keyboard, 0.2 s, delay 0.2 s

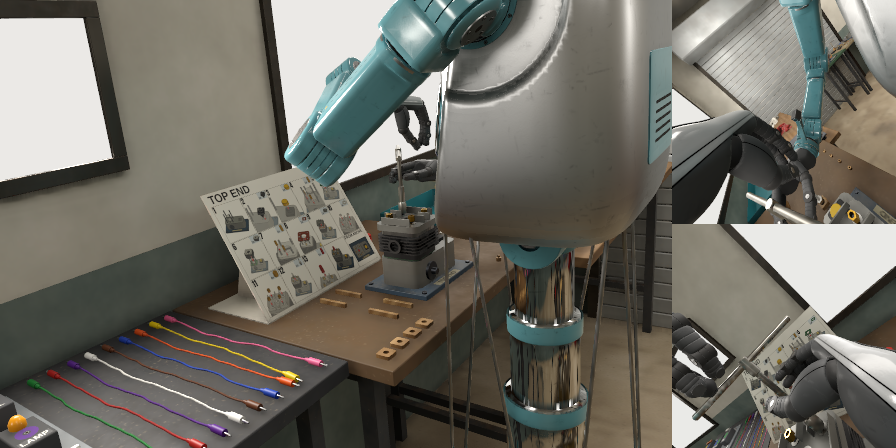R 121 254 1288, -76 0 -65, -65 0 76, 24, tips 15 27 124, 21 66 125, 5 66 125. L 162 177 1254, 27 94 21, -75 34 -57, 4, tips 16 -37 124, 24 -56 126, 6 -56 125. Base. Camera 498, -3 26 96, 99 10 0

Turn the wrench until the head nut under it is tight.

L> a6 f10 s3
